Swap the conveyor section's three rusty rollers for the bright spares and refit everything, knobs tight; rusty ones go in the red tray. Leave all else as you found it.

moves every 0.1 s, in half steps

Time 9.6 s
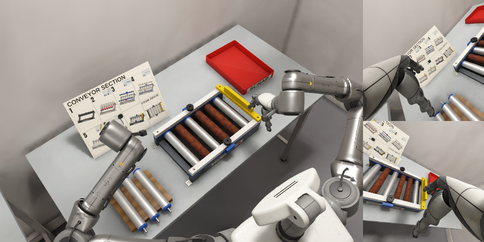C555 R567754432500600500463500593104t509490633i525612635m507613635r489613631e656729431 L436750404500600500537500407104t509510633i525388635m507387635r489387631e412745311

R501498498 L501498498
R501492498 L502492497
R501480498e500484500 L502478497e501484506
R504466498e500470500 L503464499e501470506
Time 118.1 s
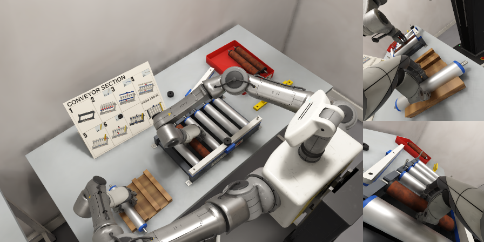C555 R501812442510599508576487564036t514522635i525575636m507575636r489576631e544727455 L434815366504600504424506435031t514475634i525428635m506428635r489430632e458720295

R504504502t501514497i499494499m500498499r500494500
Rt503531491i498487496m500494497r500495499
Rt505545482i498478492m500489496r500494498
Rt505545482i498478492r500493498
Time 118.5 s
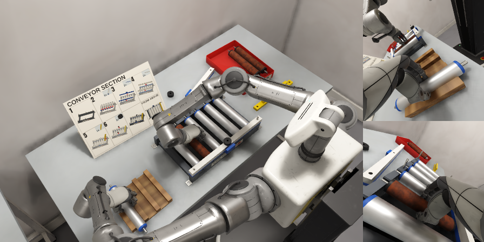C555 R501812442510599508576487564033t514525634i525574635m507574635r489575631e543728455 L434815366504600504425506435031t514475634i525428635m506428635r489430632e458720295

R504500502500500503500t505544482m499488496
R506494501505500506500t505544482i497478493r500494498
R507488499509500508500t505544482e504496505
R507480497512500511500t505544481
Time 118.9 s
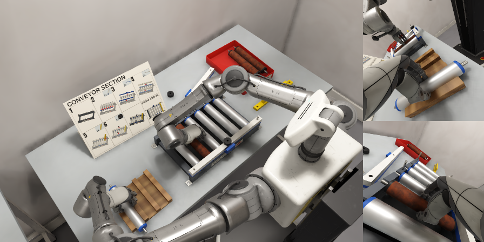C555 R501811442506599512576488564033t514525634i524574635m506574635r488575631e544727455 L434815366504600504425506435031t514475634i525428635m506428635r489430632e458720294

R507476497513500513500t505544482i498477492m500487496
R506476495513500513500t505544482e498468488 L501500502
R505480496509500508500t505543482e496474485 L497500505
R502486499505500503500t505543482r500495499 L490500513
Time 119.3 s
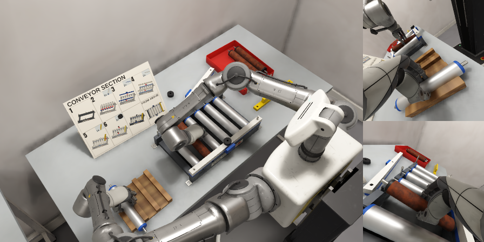C555 R501807442499598520577488563033t514525634i525574635m507575635r488575631e544721455 L433815366504600504425506435031t514475634i525428635m506428635r489430632e458720295

R498490504t505543482 L482500525
R491492515t505543482 L470500537
R486492521t505543482r500494499 L462500546
R483490524t505543482 L459500551
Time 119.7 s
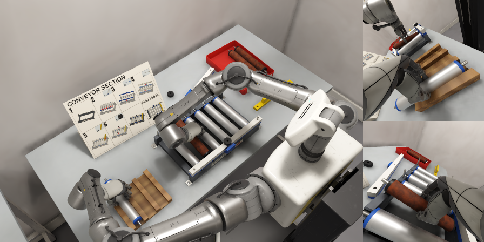C555 R499806444499598520577488563033t514525634i525574635m507575635r488575631e544721454 L428815373505600504424506435031t514475634i525428635m506428636r489430632e454725300

R485486520t505543482 L459500551e474532551
R490474513t504543482r501493498 L459500548e474528557
R495460507500500500500t504543482 L464500544
R500444503t504543482e503454488 L470500537t500492498
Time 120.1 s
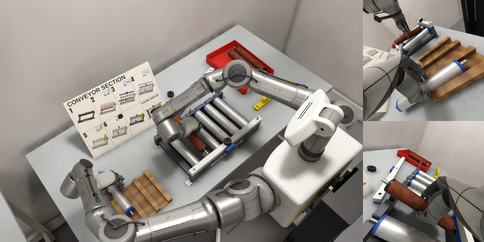C555 R496801448499598520577488563033t514525634i525574635m507575635r489575631e544718454 L419815383505600504425506435031t514475634i525428635m506428636r489431632e449730310

R503442500t504543482e503450485 L482500525t500492498
R503458497t504543482e502472490 L492498512t500492498
R504480499t504543482e499494496 L500498503t500492499m500502500
Rt504543482e497502497 Lt500492499
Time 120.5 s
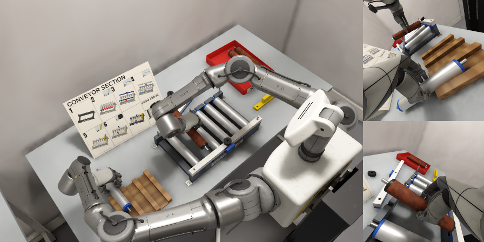C555 R496793448499598520577488563033t514525634i525574635m507575635r489575631e546710453 L416815386504600504425506435031t514475634i525428635m506428636r489431631e448732314

Rt504543482 Lt500492499
R502496499499500498500t504543482 Lt500493499
R502496499t504543482 Lt500493499
Rt504543482 Lt500492499
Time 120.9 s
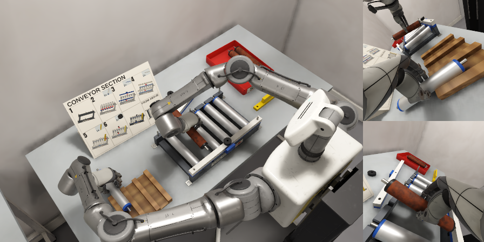C555 R496793448500598520577487563033t514525634i525574635m507575635r489575631e545711453 L416815386504600504425506435031t514475634i525428635m506428636r489431631e448732314

R507494505t504543482 Lt500495499i500503499m500502499r500501500
R514486517t504543482 Lt500499500i500501500m500501500r500501500
R524474537498502501500t504543482 L503498500t500501500i500499500m500499500r500499500
R537458562497502500500t504543482 L503496500
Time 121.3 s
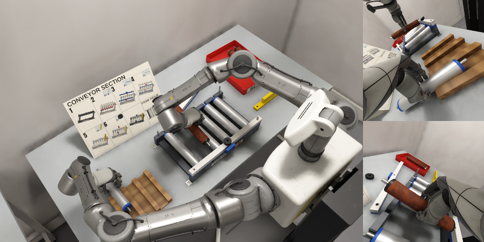C555 R499790453499598519577488563033t514525634i525574635m507575635r489575631e548708457 L416815386504600504425506435033t514476634i525427636m506427636r489431632e448732314

R548448585497502497500t504543482 L503500500499500498500t500501500i500499500m500498500r500498500
R555446597497502497500t504543482e555446553 L501508502501500494500t500501500i500499500r500498500
R557450600497502497500t504543482e559440545 L501514502501500492500t499504500i500496500m500496500r500496500
R560456603497502497500t504543482e562454548 L502516499501500489500t499505500i500494500m500494500r500493500
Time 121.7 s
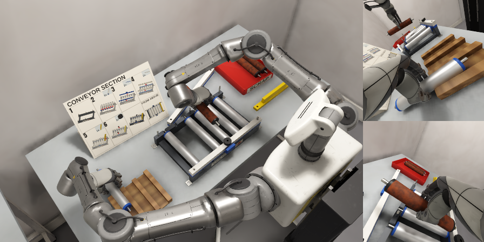C555 R510780474501599517577488562033t514525634i525574635m507575635r489575631e561696469 L416817387509600504425510435040t514479634i525424636m507424636r489426632e447734316

R561466605496502495500t504543482e564472554 L502514499500500490500r500492499
R564476608t504543482 L502508499t500501500r500493500
R565482610497502497500t504543482 L503500500t500498500r500497500
R565488610497502497500t504543482 L504498499500500500500t501497500
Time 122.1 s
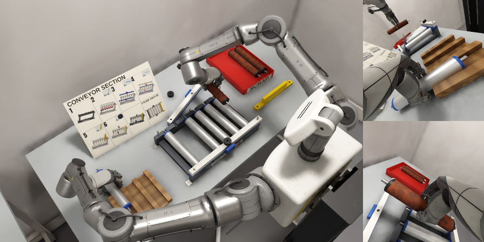C555 R523776497504599514578489562033t514525634i525574635m507575635r489575631e576691481 L416819387513599504425512435045t513481634i525420636m507420636r489419631e447737318

R562494609497502497500t504543482
R562498609497502497500t504543482
R562504609497502497500t504543482 Lt500499500m500500499
R562514606497502497500t504543482
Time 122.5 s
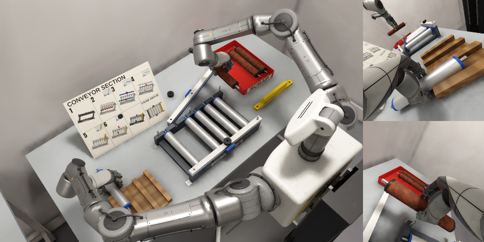C555 R536777521506599511578488561033t514525634i525574635m507575635r489575631e589692491 L416819387513599504425512435043t514479634i525420636m507420635r489419631e447737318

R561522605499502498500t504543482
R560536603499502498500t504543482r499493498
R556548599499502498500t504543482
R555560594499500498500t504543482
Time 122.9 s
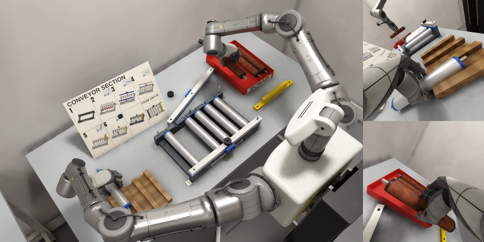C555 R548786543508599508579488560033t514525634i525574635m507575635r488575631e597699498 L416819387513599504425512435043t514479634i525420636m507420635r489419631e447737318

R552566587499500498500t504543482
R547570581t503543482
R539562568500502500500t503543482
R528544547t503543482
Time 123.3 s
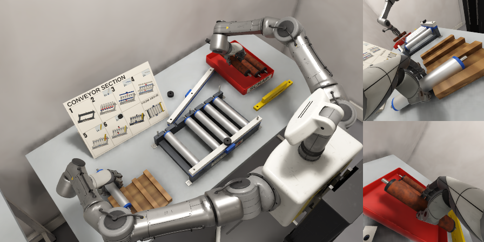C555 R558801559509599506580489559033t514525634i525574635m507575635r488575631e600712503 L416819387513599504425512435043t514479634i525420636m507420635r489419631e447737318

R517524527t503543482
R508508509t503543482
R504500502t503543482
R502498499t503543482
